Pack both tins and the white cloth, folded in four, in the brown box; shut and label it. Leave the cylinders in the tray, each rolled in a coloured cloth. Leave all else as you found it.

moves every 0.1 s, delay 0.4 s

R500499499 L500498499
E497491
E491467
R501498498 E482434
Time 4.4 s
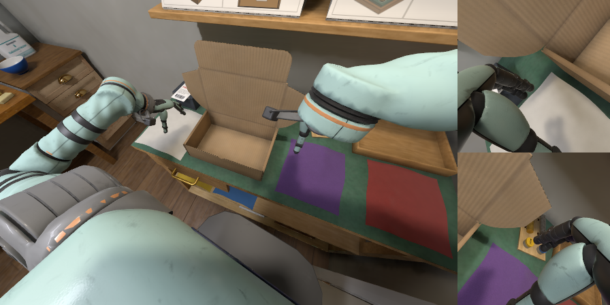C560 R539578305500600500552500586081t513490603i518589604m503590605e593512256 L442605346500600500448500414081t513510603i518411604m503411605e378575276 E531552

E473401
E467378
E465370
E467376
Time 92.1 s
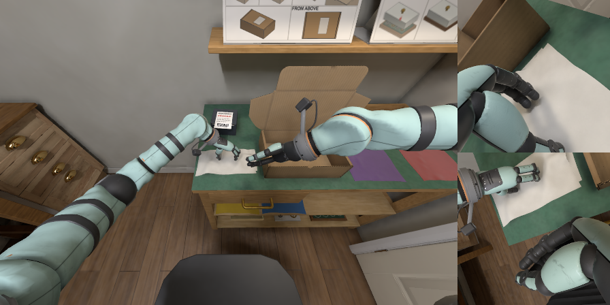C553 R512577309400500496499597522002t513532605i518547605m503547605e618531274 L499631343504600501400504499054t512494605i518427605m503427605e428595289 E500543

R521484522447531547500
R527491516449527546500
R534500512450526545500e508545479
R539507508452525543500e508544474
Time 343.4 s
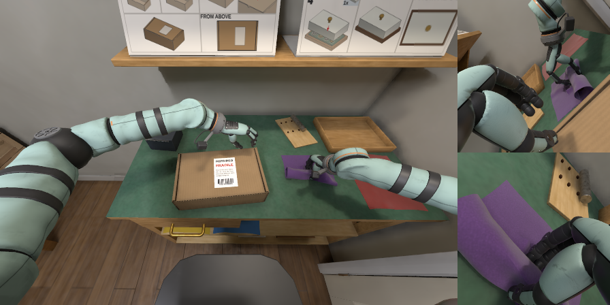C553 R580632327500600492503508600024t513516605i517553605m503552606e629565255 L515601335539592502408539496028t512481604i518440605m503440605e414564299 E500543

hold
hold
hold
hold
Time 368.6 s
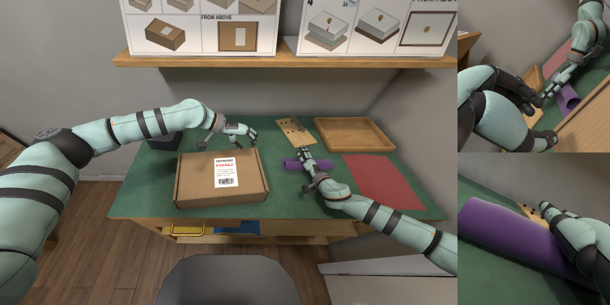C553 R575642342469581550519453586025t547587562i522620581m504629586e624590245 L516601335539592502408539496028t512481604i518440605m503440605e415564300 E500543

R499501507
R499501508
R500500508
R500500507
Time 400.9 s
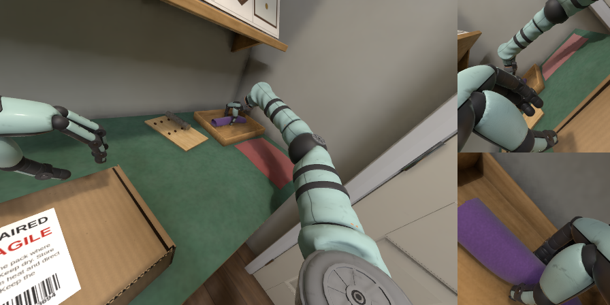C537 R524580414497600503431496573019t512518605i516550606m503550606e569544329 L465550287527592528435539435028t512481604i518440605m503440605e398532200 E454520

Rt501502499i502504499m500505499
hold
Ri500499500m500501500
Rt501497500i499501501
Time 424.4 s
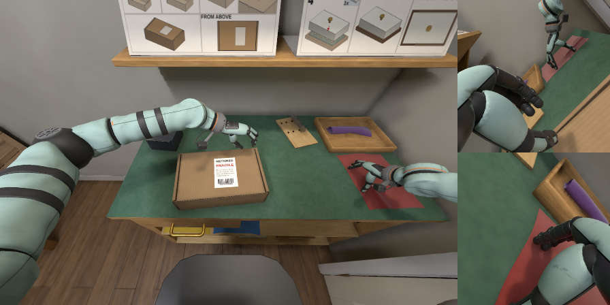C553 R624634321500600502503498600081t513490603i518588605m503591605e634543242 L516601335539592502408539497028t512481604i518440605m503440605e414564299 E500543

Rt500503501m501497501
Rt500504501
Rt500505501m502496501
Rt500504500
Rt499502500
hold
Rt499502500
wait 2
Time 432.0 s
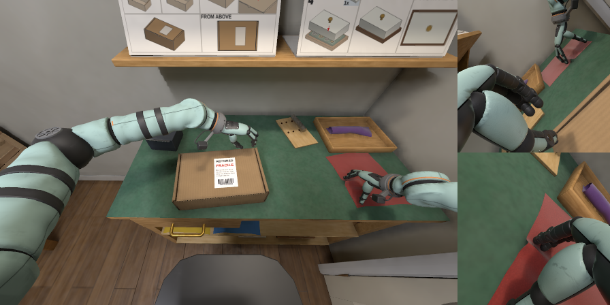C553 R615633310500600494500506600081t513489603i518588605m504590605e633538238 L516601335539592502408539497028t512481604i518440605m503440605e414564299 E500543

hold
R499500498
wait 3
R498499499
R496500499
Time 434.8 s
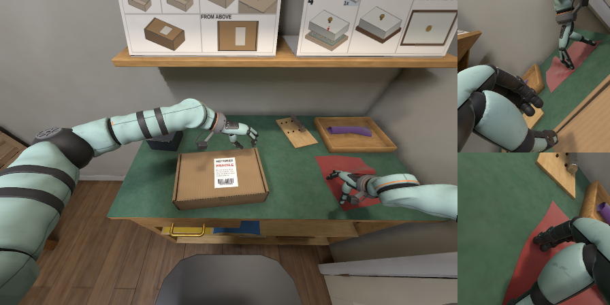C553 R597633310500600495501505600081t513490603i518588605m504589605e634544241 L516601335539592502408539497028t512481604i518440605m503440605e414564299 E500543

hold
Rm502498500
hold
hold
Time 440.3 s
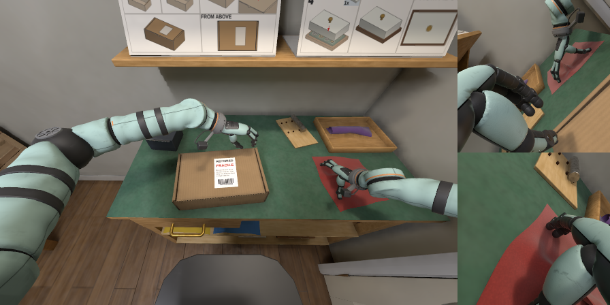C553 R599638320500600501494499600081t514469589i518610590m504611590e634551245 L516601335539592502408539497028t512481604i518440605m503440605e414564299 E500543

Rt499500500
Rm500500501
hold
Rt499500501
R499500499
R497501499
R495501499
R493501499
R492500499
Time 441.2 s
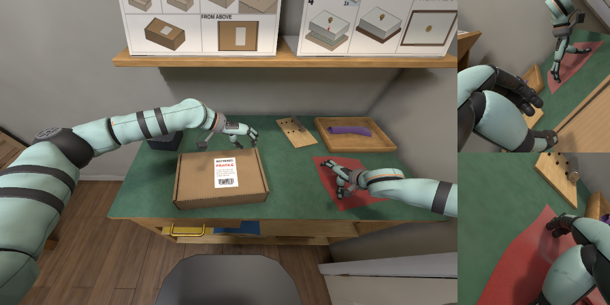C553 R599637320500600501495499600081t513469589i518610590m504611591e634552245 L516601335539592502408539497028t512481604i518440605m503440605e414564299 E500543

R490500499t503500500
R489501499t504500500
R489500498t504500500m502499501
R488500498t505500500
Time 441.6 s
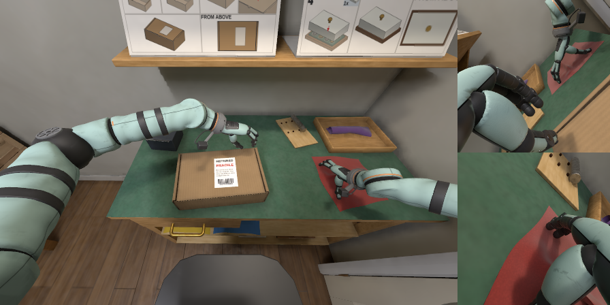C553 R597638320500600501495499600081t509469589i518610590m502612591e633552245 L516601335539592502408539497028t512481604i518440605m503440605e414564300 E500543

R489501499501501500500m503498501
R489501499
R489501498t505500501
R490501499t506500501m502498501
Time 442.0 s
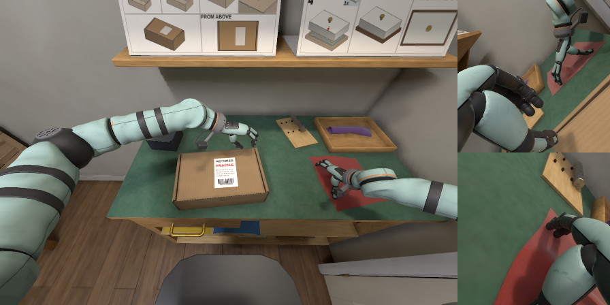C553 R593638320500600501494499600081t511469589i518610590m502612590e633554246 L516601335539592502408539497028t512481604i518440605m503440605e414564299 E500543

R491501499t507500501
R492501499m502498501
R494501499500501501500t508500501
hold
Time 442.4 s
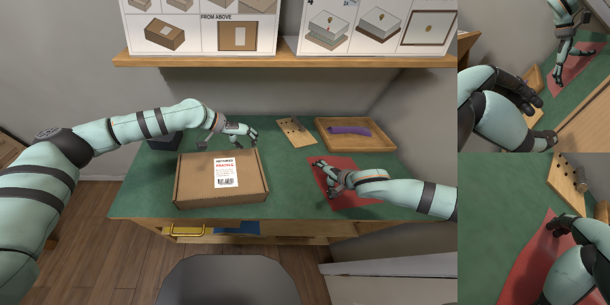C553 R589638320500600501495499600081t510469588i518610590m503611590e633556247 L516601335539592502408539497028t512481604i518440605m503440605e414564299 E500543

Rt507500501
Rm502498502
hold
Rt506500500
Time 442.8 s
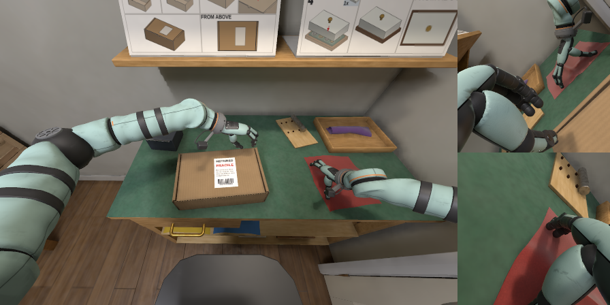C553 R588638320500600501496499600081t513469589i518610590m503611590e633557248 L516601335539592502408539497028t512481604i518440605m503440605e414564299 E500543

R495501499
R493501499
R492500499
R491500499500501500500t503500500m503497502
R490501500t502500500
R490501499t501500500
R489501499500501500500t500501500
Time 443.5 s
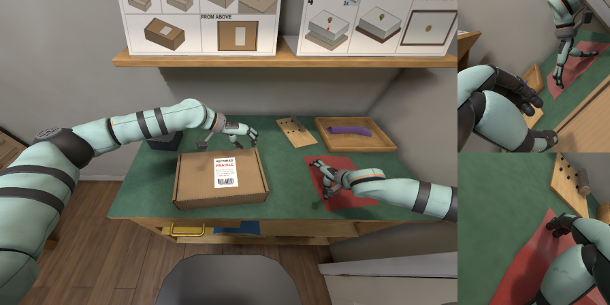C553 R587638320499600501496499600081t515468589i518610590m503611591e633558248 L516601335539592502408539497028t512481604i518440605m503440605e414564299 E500543

R489500499
R489501499t501501500m502497501
R489501500
R489501499t501501501
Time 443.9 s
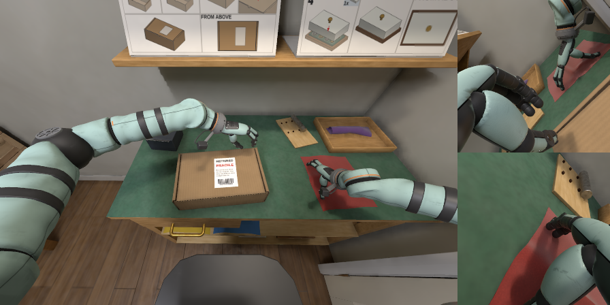C553 R584638320500600501497499600081t515468589i518610590m504611591e632560250 L516601335539592502408539497028t512481604i518440605m503440605e414564299 E500543

R489501499500501500500
R490501499m502499501
R491501499
R491501499t503501502
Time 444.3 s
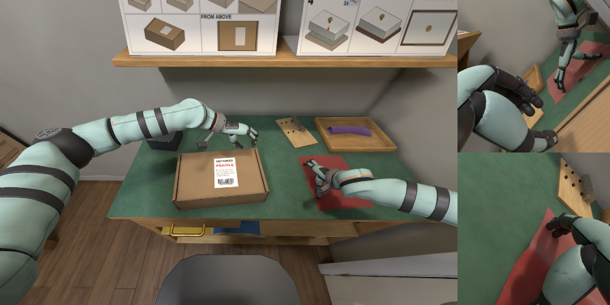C553 R580638320500600501498499600081t513469588i518610590m503610591e631563251 L516601335539592502408539497028t512481604i518440605m503440605e414564299 E500543

R492500499t504501502
Rm502499502
R497501499500501500500
Rt506500501
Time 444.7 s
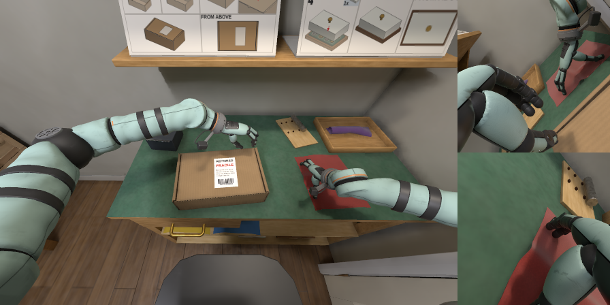C553 R577638321500600501499499600081t511469588i518610590m504610591e630565253 L516601335539592502408539497028t512481604i518440605m503440605e414564299 E500543

Rm501499501
hold
R496501500
R493501500t506500500
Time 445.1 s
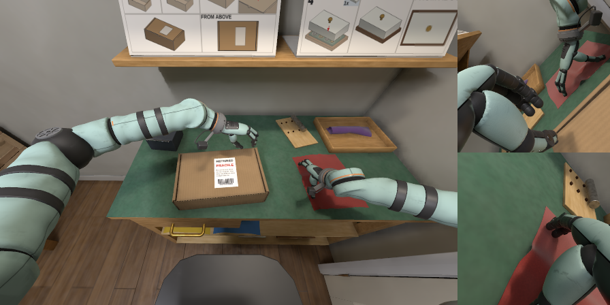C553 R575637321500600501499499600081t511469589i518610590m504610591e630566253 L516601335539592502408539497028t512481604i518440605m503440605e414564300 E500543

R491500499m501500500
R490500499500501500500
R490500500
R490500499500501500500
R489500499t502500500
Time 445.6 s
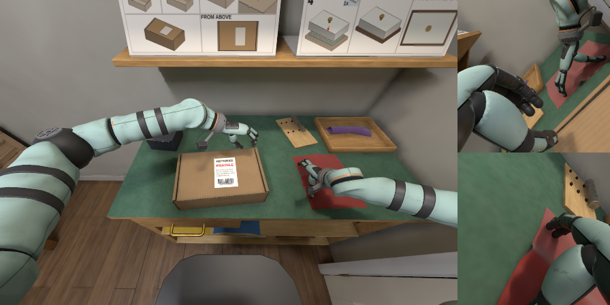C553 R574637321500600501499499600081t513469589i518610590m504610591e629567254 L516601335539592502408539497028t512481604i518440605m503440605e414564300 E500543

R489501499501501500500t501500500
R489501499
R488501499500501501500t502500500
R488500500
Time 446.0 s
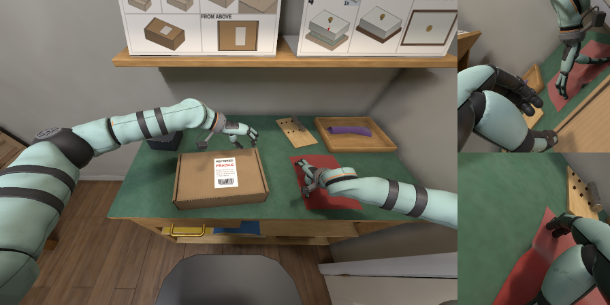C553 R570637321500600501501499600081t515469589i518610590m504611591e628570256 L516601335539592502408539497028t512481604i518440605m503440605e414564299 E500543

R488500500500501500500
R489501499
R490501499501501500500
R491500499m502498501
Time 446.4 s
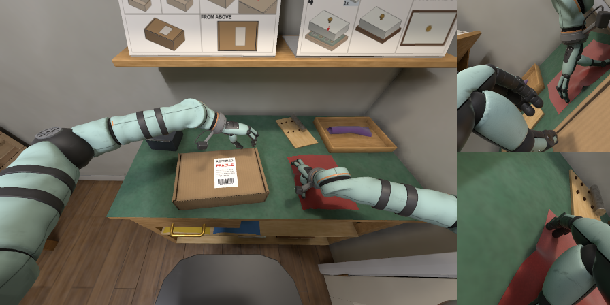C553 R566638321499600501502499600081t512469589i518610590m503611591e626573258 L516601335539592502408539497028t512481604i518440605m503440605e414564299 E500543

R493500499500501500500
R495501499t504500501
Rt504500501
hold
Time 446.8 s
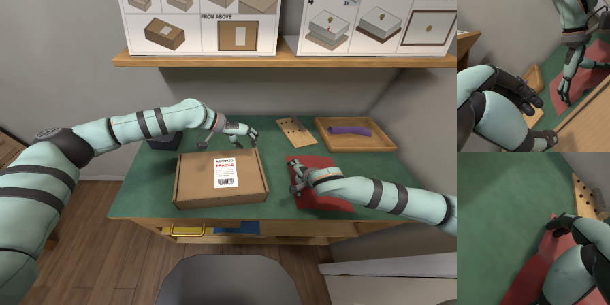C553 R563638321500600501503499600081t511469588i518610590m503611591e625575260 L516601335539592502408539497028t512481604i518440605m503440605e414564299 E500543

hold
R498495498
R498489499
R500483501501501501500t501500500m499500500
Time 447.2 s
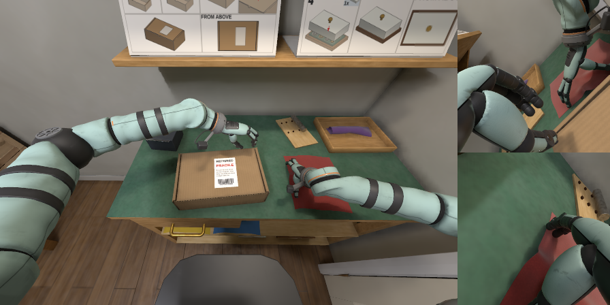C553 R562638321500600501504499600081t512469589i518610590m504611590e624576261 L516601335539592502408539497028t512481604i518440605m503440605e414564299 E500543

R501480503501502501500t498500500
R503479506501503502500t497500499
R504479508501504503500
R505481509502505503500m500501500
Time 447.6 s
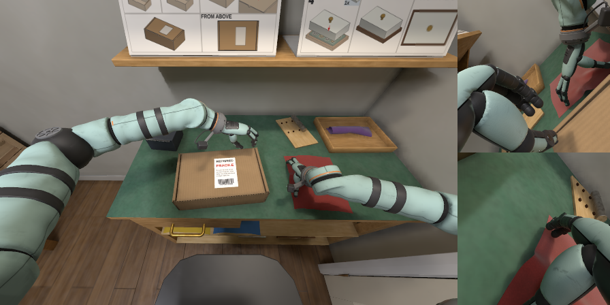C553 R562634321499600501504499600081t516469589i518610590m505610591e625574260 L516601335539592501408539497028t512481604i518440605m503440605e414564299 E500543

R505483509502504502500
R503487507501503502500
R502491504501503501500
R501494502
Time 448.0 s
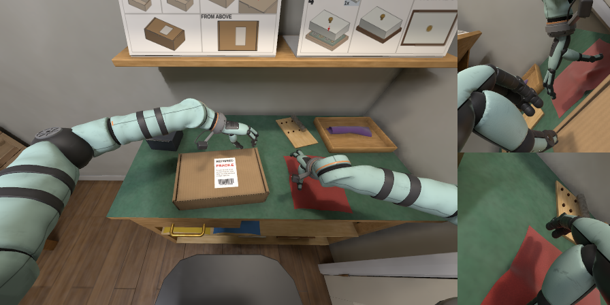C553 R563625325495600503510497599081t513469589i518610590m504610591e626569261 L516601335539592502408539497028t512481604i518440605m503440605e414564299 E500543

hold
R499498499
hold
hold
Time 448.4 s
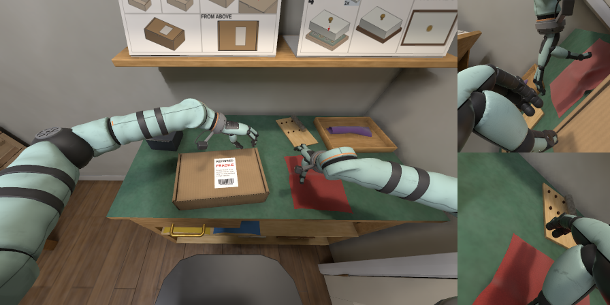C553 R565622328494600505514496599081t513469588i518610590m504611591e626567261 L516601335539592502408539497028t512481604i518440605m503440605e414564299 E500543

Rt500502503i500497503m500499501
Rt502507507i500491508m500494505
Rt501513511i500485511m500488509
Rt502517511i500483511m500486510
Rt499515509m500485510
Ri500492504m500488506
Ri500496502
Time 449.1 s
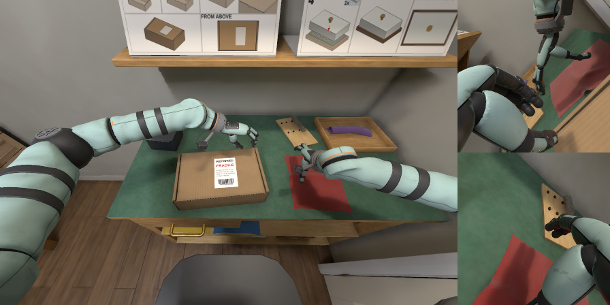C553 R565621328494600505514496599081t514472593i518606594m504608594e626567261 L516601335539592502408539497028t512481604i518440605m503440605e414564299 E500543

hold
R500498500500500501500t499502501i500498501m500498501
R503497505501503502500
R506495511501507503500t500503501i500497501m500497500
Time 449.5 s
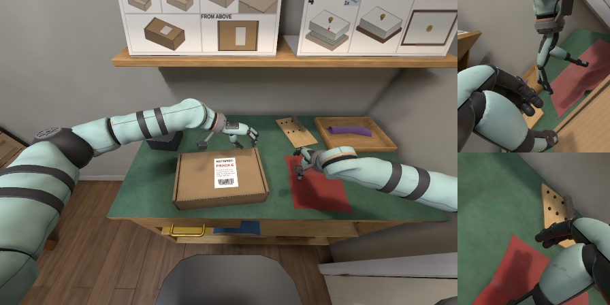C553 R565621328494600505514496599081t513488603i518591603m504592604e626567261 L516601335539592502408539497028t512481604i518440605m503440605e414564299 E500543

R508493516502510505500t500504501i500495501m500498500
R511492521502512507500t500508502i500491502m500497500
R512492523502514507500t500503501i500498501m500499500
R512492523503514507500t500509501i500495501m500496500
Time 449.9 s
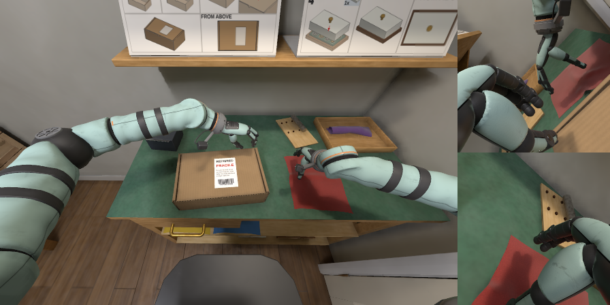C553 R566621330492600506517496598081t513490604i518589604m504589605e626567262 L516601335539592502408539497028t512481604i518440605m503440605e414564299 E500543

R512492522503514507500t500500499i500500499m500498500
R513492522503514507500t500501500i500499500
R512491522503513506500t500511501i500493501m500495501e495501509
R512491523503513506500t500502499i500498499m500495500e494501510
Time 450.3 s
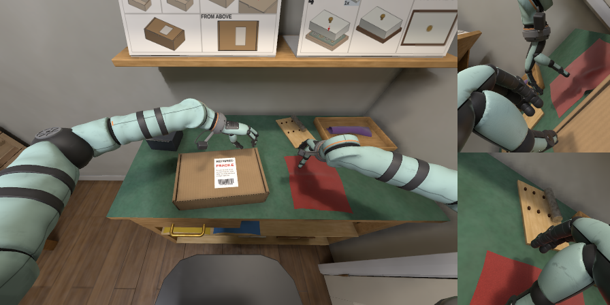C553 R570618339483598510536496593076t513496605i518583606m504586605e625568263 L516601335539592502408539497028t512481604i518440605m503440605e414564299 E500543

R512493523504514506500t500501499i500498499
R511495523505514506500t500497499i500501499m500496500
R510498523505514506500t500501500i500499500m500499500
R510499524506514505500t500511501i500493501m500496500
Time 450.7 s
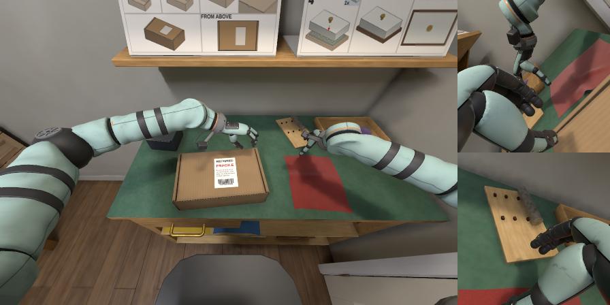C553 R576615350476595518555498583065t513502606i518578607m504582606e623568266 L516600335539592502408539497028t512481604i518440605m503440605e414564299 E500543

R510500525507513504500t500501500i500499500m500498500
R509502526507513503500t500502500i500497500m500495500
R508503526507514503500t500499499i500499499m500495500
R508503525507514504500i500497500
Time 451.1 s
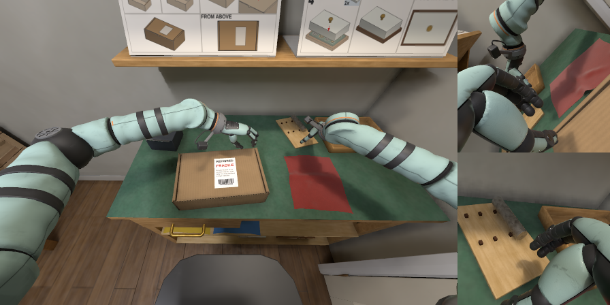C553 R581614361472591530572500570063t513502605i518577606m504578605e619572271 L516601335539592502408539497028t512481604i518440605m503440605e414564299 E500543

R509503525508514504500t500502500i500496500m500495500
R509503525508514503500t500504500i500495500m500495500e479507517
R507502524507513503500t500504500
R506501522506512503500i500496500m500497500
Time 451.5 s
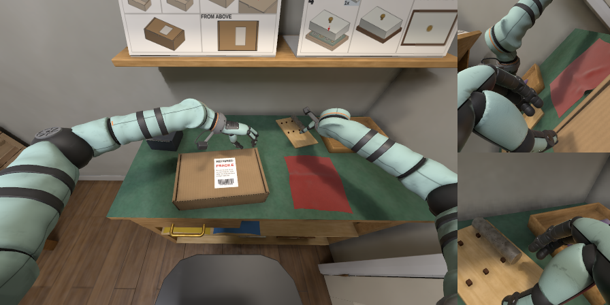C553 R586616374474586544585499553054t513506605i518573605m504573605e612577277 L516601335539592502408539497028t512481604i518440605m503440605e414564299 E500543

R505501516505509502500i500498500
R503500510504506501500t500509499i500494499m500496499
R501499505t500501500i500499500m500499500
R500498501501501500500t500505500i500497500m500498500
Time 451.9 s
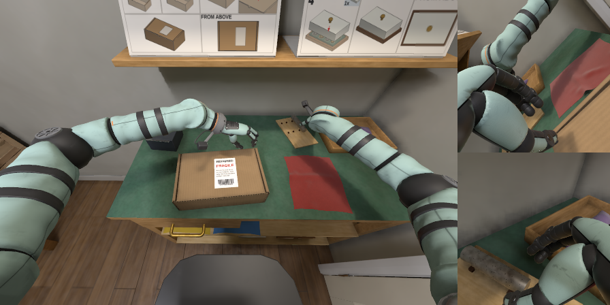C553 R590617386479579557594500535046t513509605i518568605m504568605e604580283 L516601335539592502408539497028t512481604i518440605m503440605e414564299 E500543

Rt500498500i500502500m500501500
R499498498
R499499498i500502500
R499501500
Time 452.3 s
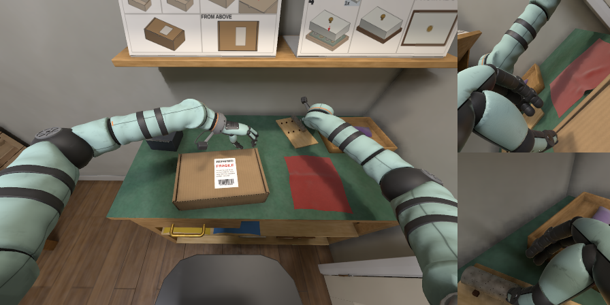C553 R592618390482577562596500528038t513514604i518565605m504565605e601581285 L516601334539592502408539497028t512481604i518440605m503440605e414564299 E500543

R498503502
R497505503
R497506504
R497506505
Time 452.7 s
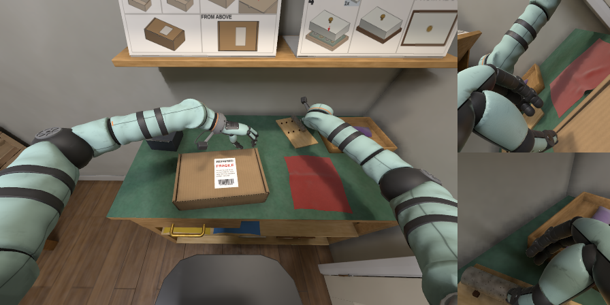C553 R591619391482576562596500528041t513513604i518566605m504566605e600581286 L516601335539592502408539497028t512481604i518440605m503440605e414564299 E500543

R497507505i500499500
R498507505
R497508504
R498508504
